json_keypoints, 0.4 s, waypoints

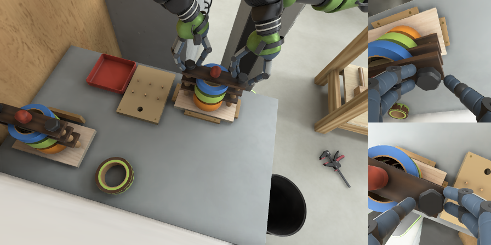R 425 -67 1011, 21 18 -96, 74 -67 3, 38, tips 0 -28 145, 12 27 147, -12 27 146. L 367 95 1013, 27 -4 -96, 4 100 -3, 37, tips 0 28 145, 12 -26 146, -12 -27 147. Base. Camera 820 149 1521, -38 -20 -91, -58 82 6
{"right": {"points": [400.4, -89.2, 1126.6, 403.8, -47.8, 1010.4, 446.3, -86.5, 1012.1], "thumb": [0.0, -27.7, 145.1], "index": [11.5, 26.9, 147.0], "middle": [-11.5, 26.9, 146.3]}, "left": {"points": [334.2, 99.6, 1128.2, 367.8, 123.6, 1011.9, 365.6, 66.3, 1013.6], "thumb": [0.0, 27.8, 145.2], "index": [11.5, -26.4, 146.5], "middle": [-11.5, -26.9, 146.9]}, "base": [0.0, 0.0, 0.000]}

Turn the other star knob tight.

{"right": {"points": [400.4, -88.6, 1126.3, 408.9, -50.5, 1010.2, 443.0, -85.3, 1011.5], "thumb": [0.0, -23.7, 145.1], "index": [11.5, 20.9, 146.0], "middle": [-11.5, 22.9, 146.3]}, "left": {"points": [334.5, 101.8, 1127.1, 369.4, 118.6, 1011.0, 365.2, 71.5, 1012.6], "thumb": [0.0, 23.8, 145.2], "index": [11.5, -20.4, 146.5], "middle": [-11.5, -20.9, 146.9]}, "base": [0.2, 0.1, 0.000]}
